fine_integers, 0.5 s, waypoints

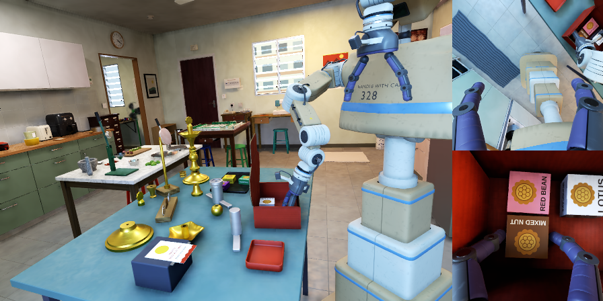R 444 -153 824, 32 -28 -91, -65 -76 0, 64, tips 0 -41 146, 0 40 147. L 386 133 1232, 0 0 -100, 0 -100 0, 126, tips 0 75 146, 0 -74 147. Base. Camera 1018 524 1277, -46 -86 -23, -87 48 -9
44389,-15306,82380,27468,-10126,6029,6432,0,-4064,14598,0,4029,14666,38637,13334,123162,-31408,-4,22,12610,0,7455,14602,0,-7401,14657,0,0,0

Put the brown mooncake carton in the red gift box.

43928,-16026,89269,27342,-10412,6001,6776,0,-4219,14601,0,4134,14667,38650,13365,123156,-31405,-3,34,12610,0,7455,14602,0,-7401,14657,-2,0,2
